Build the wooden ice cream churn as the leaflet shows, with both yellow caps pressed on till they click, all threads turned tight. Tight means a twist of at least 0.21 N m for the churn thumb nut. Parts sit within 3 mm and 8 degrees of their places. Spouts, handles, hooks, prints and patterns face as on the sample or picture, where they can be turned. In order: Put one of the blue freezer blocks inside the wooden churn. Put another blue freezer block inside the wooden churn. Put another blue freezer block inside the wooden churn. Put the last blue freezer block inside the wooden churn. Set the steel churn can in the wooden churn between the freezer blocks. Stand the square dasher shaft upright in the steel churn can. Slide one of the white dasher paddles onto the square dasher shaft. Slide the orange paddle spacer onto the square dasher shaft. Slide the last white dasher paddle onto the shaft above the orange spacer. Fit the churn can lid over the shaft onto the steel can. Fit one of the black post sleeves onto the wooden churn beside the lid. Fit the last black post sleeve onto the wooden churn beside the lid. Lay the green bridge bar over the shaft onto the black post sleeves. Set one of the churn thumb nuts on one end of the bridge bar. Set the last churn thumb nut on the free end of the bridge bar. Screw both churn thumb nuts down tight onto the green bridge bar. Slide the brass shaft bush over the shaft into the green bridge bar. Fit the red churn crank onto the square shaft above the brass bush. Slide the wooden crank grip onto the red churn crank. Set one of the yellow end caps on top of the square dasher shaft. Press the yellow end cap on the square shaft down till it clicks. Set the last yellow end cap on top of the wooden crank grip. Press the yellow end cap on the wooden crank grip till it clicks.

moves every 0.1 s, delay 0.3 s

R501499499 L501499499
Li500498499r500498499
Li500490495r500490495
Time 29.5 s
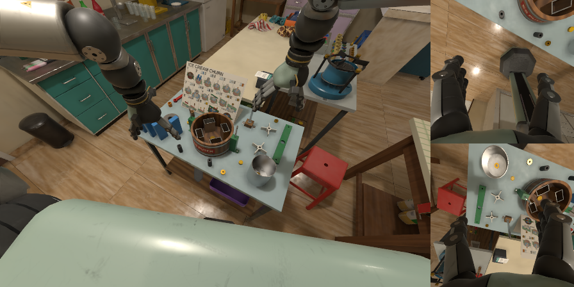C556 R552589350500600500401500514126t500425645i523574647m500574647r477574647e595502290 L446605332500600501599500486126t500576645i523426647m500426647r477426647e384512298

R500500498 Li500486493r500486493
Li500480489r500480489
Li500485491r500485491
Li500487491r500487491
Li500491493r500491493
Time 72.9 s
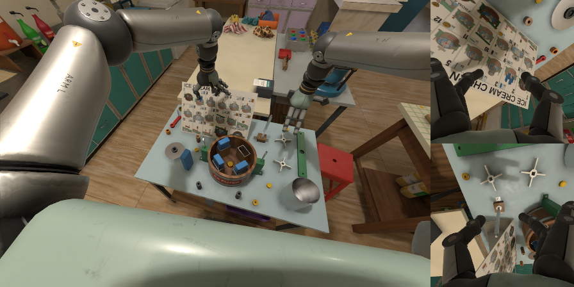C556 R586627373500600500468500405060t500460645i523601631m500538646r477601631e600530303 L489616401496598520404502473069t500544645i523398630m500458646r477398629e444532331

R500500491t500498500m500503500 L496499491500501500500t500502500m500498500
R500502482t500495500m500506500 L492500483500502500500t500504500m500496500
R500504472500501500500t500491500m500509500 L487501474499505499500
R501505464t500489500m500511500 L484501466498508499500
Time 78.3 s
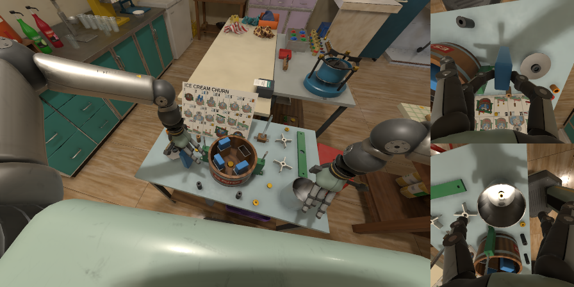C556 R590641295500600499460499408126t500425645i523601631m500573647r477601630e641543251 L463644339503600499410504543021t500521644i523413641m500482646r477411639e398541322

L500449500500490500500e499467488
L501449499499489500500r500504502e501465487
L507450500499489500500e508464489
L513453501500489501500e515465491
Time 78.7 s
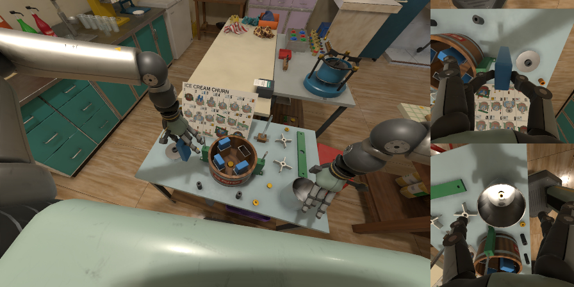C556 R590641295500600499460499408126t500425645i523601631m500573647r477601630e641543251 L463624339504600500405504531021t500521644i523415643m500482646r477419644e395531318

L523459502500488501500e523468496
L532467503500487500500e532470500
L540477504500487500500e538477506
L546485505500487500500e543488511
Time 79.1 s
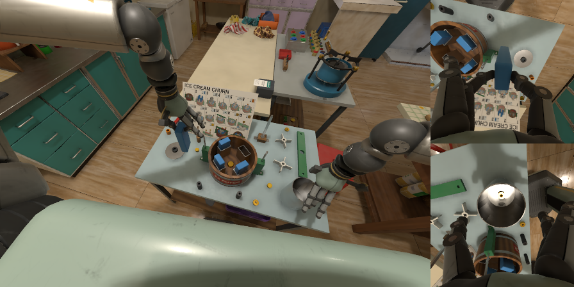C556 R590641295500600499460499408126t500425645i523601631m500573647r477601630e641543251 L467603340503600500401503515021t500521644i523416643m500482646r477422645e397515313

L549493505500488500500e545496514
L549498505500488499500e546500514
R499499499 L548503504500487499500e546503513
L547506504500487500500
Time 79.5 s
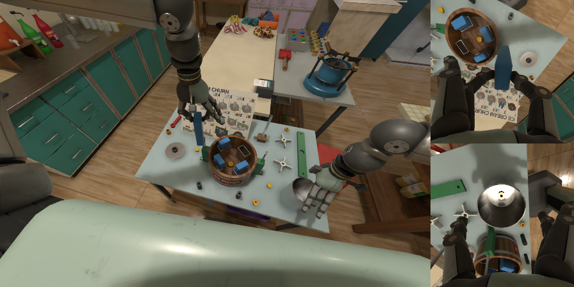C556 R590641295500600499460499408126t500425645i523601631m500573647r477601630e641543251 L485594342503600501400503494021t500521644i523416643m500482646r477422645e413505315

L547508505500488500500
L546511505501489499500
L544516504501490499500
L542521503500490499500e545517504
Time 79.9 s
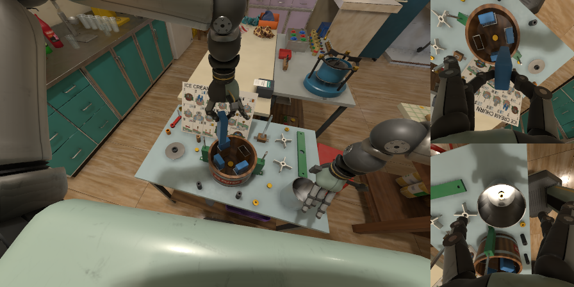C556 R590641295500600499460499408126t500425645i523601631m500573647r477601630e641543251 L507597345502600500403502475021t500521644i523416643m500482646r477422645e434506320

L536527503501491499500
L530532503501492500500
L520533502500493500500
L512533501501495499500
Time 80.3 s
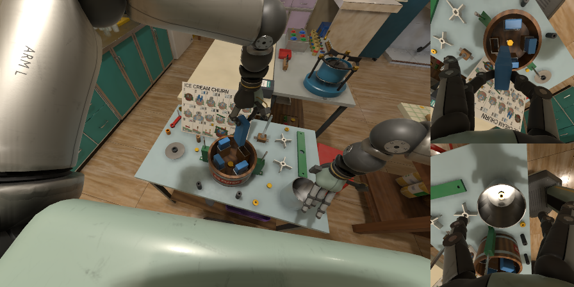C556 R590641295500600499460499408126t500425645i523601631m500573647r477601630e641543251 L526605347503600501408503460021t500521644i523416643m500482646r477422645e454513323

L505528500501498499500
L501522499
L499513499
L499507498
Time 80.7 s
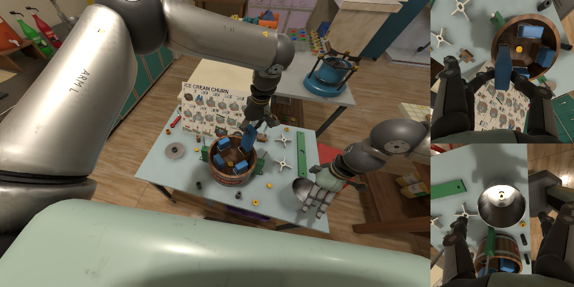C556 R590641295500600499460499408126t500425645i523601631m500573647r477601630e640543251 L535620348503600502412503452021t500521644i523416643m500482646r477422645e465523325

L499502498
hold
hold
hold
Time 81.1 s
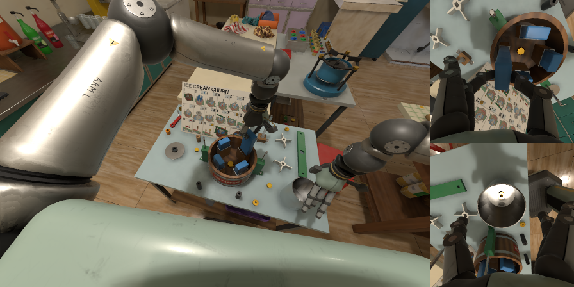C556 R590641295500600499460499408126t500425645i523601631m500573647r477601630e641543251 L536626348503600502412503452021t500521644i523416643m500482646r477422645e467528326

hold
L498498499
hold
L498498499
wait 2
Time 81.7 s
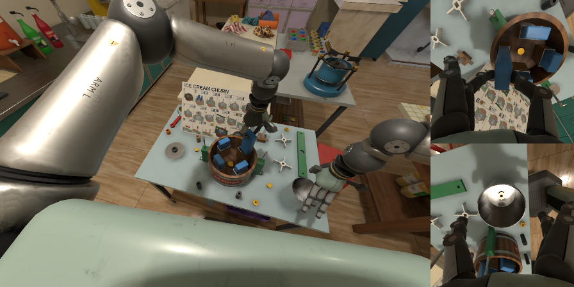C556 R590641295500600499460499408126t500425645i523601631m500573647r477601630e641543251 L535626348503600502412504452021t500521644i523416643m500482646r477422645e466528327

hold
hold
hold
L497501501501499500500
